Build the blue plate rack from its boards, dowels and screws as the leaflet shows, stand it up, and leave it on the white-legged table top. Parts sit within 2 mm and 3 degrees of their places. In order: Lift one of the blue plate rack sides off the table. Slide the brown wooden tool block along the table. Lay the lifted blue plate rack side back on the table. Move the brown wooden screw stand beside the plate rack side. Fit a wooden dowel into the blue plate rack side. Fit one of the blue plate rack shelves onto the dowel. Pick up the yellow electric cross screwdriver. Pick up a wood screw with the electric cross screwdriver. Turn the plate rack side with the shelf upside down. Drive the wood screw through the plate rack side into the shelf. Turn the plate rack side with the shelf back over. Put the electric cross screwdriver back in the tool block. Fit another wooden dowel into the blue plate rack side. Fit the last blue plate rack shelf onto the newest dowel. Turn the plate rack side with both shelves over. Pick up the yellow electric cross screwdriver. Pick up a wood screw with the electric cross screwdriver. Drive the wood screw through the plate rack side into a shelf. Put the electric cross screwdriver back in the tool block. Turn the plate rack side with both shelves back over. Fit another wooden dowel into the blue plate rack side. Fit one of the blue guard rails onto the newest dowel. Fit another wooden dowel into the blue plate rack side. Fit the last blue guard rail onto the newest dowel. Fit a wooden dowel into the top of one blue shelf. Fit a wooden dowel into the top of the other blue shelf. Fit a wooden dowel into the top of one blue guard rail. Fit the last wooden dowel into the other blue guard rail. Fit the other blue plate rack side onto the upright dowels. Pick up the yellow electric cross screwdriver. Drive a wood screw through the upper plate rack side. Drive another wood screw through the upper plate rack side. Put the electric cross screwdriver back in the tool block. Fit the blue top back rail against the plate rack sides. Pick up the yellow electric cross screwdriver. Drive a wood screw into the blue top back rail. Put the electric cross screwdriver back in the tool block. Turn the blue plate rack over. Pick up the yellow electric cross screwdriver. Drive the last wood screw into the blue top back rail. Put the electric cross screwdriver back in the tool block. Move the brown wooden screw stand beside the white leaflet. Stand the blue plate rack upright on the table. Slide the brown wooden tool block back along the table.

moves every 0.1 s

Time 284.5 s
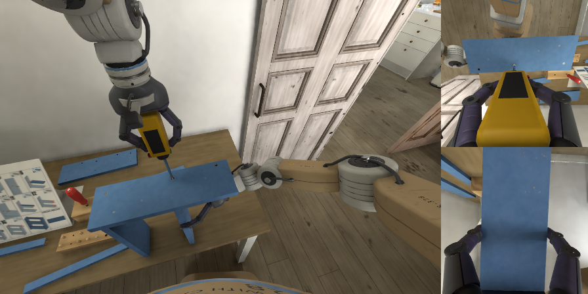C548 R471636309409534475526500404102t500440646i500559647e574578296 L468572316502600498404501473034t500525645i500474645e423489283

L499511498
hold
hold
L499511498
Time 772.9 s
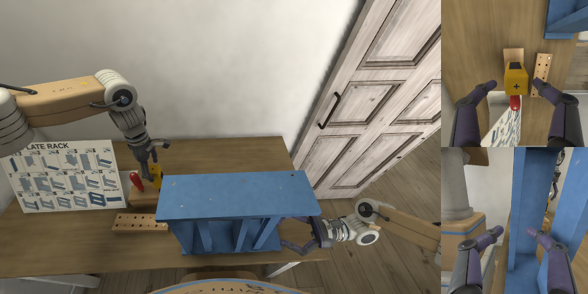C548 R547642291400499496496497600039t500473646i500528646e614590264 L442630340500600500509500400063t500540646i500460647e413543300

L498539498e509520500
L498537498
L499533498
L499526498
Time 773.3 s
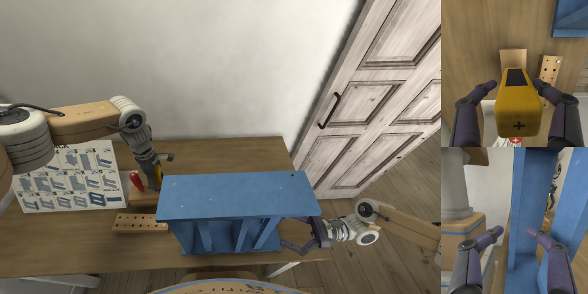C548 R547642291400499496496497600039t500473646i500528646e614590264 L442648340501600499509499400063t500540646i500460647e417552300

L499518498
L499509498
hold
hold
Lt500495500i500505500
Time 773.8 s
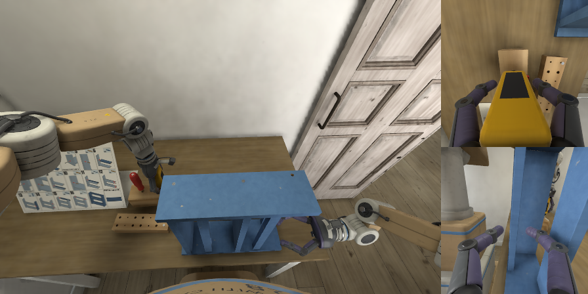C548 R547642291400499496496497600039t500473646i500528646e613590265 L442652340501600500509500400063t500540646i500460647e418555299

hold
Lt500495500i500505500
Lt500495500i500505500
Lt500495500i500505500
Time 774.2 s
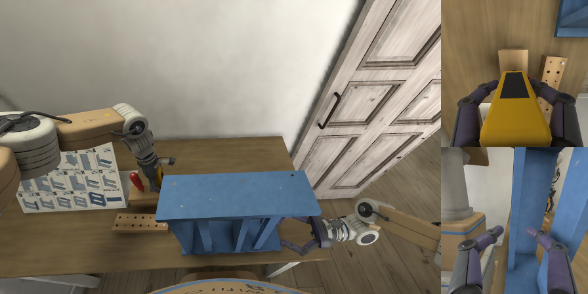C548 R547642291400499496496497600039t500473646i500528646e613590265 L442652340501600500509500400052t500534646i500466647e418555299

Lt500495500i500505500
Lt500495500i500505500
Lt500494500i500506500
Lt500494500i500506500
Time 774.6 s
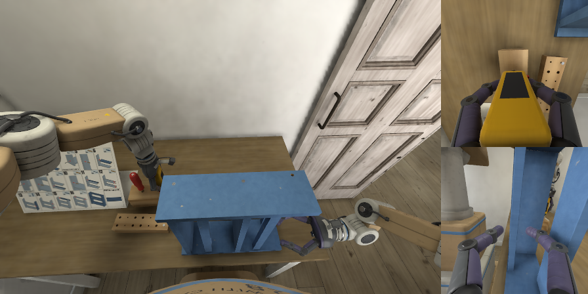C548 R547642291400499496496497600039t500473646i500528646e613590265 L442652340501600500509500400040t500528646i500471647e418555299

Lt500498499i500502499
Lt500485495i500523492
Lt500470487i500542479
Lt500462480i500552467
hold
Lt500462480i500552467
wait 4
L498498498
hold
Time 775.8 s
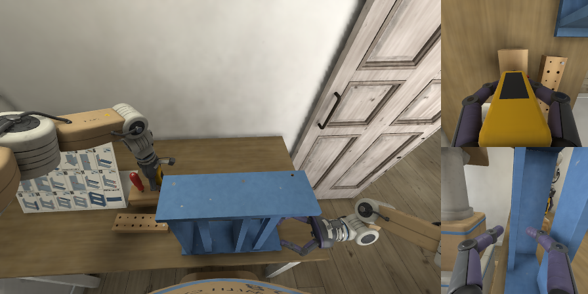C548 R547642291400499496496497600039t500473646i500528646e614590264 L442652340501600500509500400035t500525645i500474646e418555299

hold
L499491498
L499485498
L498479499
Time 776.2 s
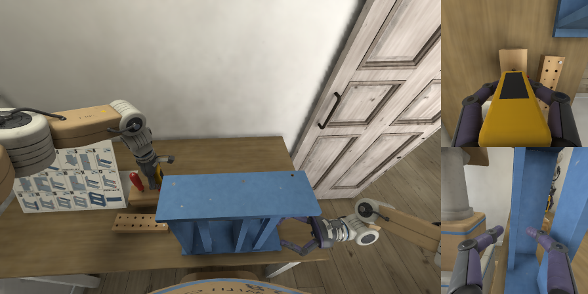C548 R547642291400499496496497600039t500473646i500528646e614590264 L442648340501600500509500400035t500525645i500474646e416554299

L499475498
L499471498
L499469498
L499468499e499477503
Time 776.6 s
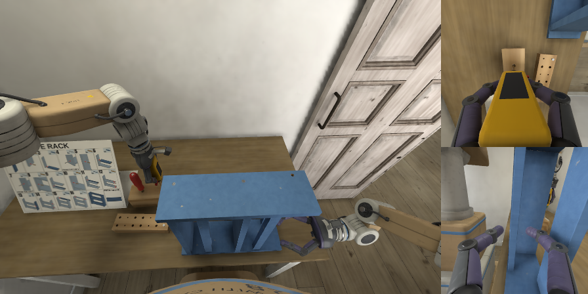C548 R547642291400499496496497600039t500473646i500528646e614590264 L442636340501600500509500400035t500525645i500474646e413547299

L499470499e500476502
L500480498e502485502
Le503496501
hold
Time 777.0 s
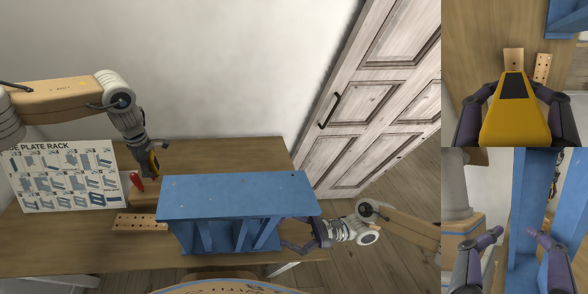C548 R547641291400499496496497600039t500473646i500528646e614590264 L442630340501600500509500400035t500525645i500474646e412540300

hold
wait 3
L500499498
hold
L499498498
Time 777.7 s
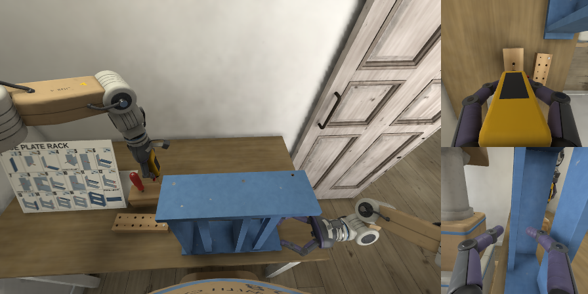C548 R547641291400499496496497600039t500473646i500528646e614590264 L442630340501600500509500400035t500525645i500474646e412541300

hold
hold
L499498491500512500500
L499498484500525501500
L501496485500536501500e498490499
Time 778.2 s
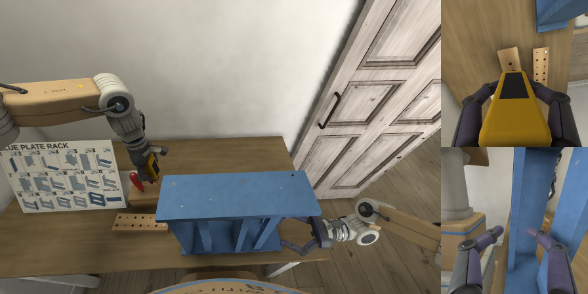C548 R547641291400499496496497600039t500473646i500528646e614590264 L442630336500600500485500401035t500525645i500474646e410540299

L504494490500543500500e503488500
L506493493499546500500e507488502
L505494490499545500500e505489501
L506498481499546500500e499490500
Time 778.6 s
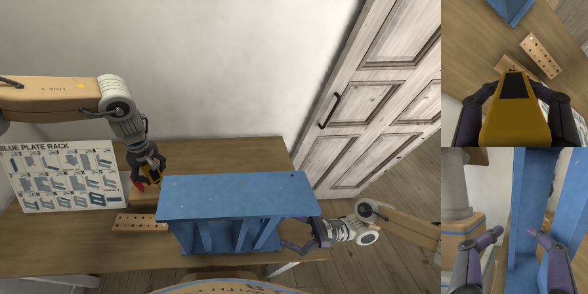C548 R547642291400499496496497600039t500473646i500528646e613590265 L445629332499600499426499433035t500525645i500474646e410535299

Re500501500 L506503470499544500500
L506509457499541500500
L505512450499535500500
L504511454499525500500
